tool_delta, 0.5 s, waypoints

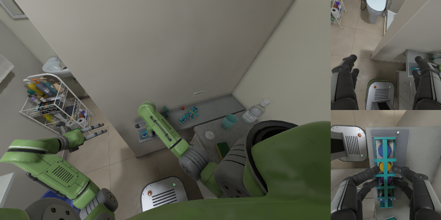R -84 683 337, 1 100 5, -33 -4 94, 25, tips 19 -20 144, 18 21 145, -18 24 145, -18 -26 146. L -391 543 246, 9 80 59, 88 -34 33, 126, tips 18 74 147, 18 -74 147, -18 -74 147, -18 74 147. Base. Head -16 53. Camera 1620, 0 80 60, 100 0 0

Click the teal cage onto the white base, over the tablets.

R498500505500500500485t499519492i500468485m501466485r500537484 L500500500500500500500 B500500500
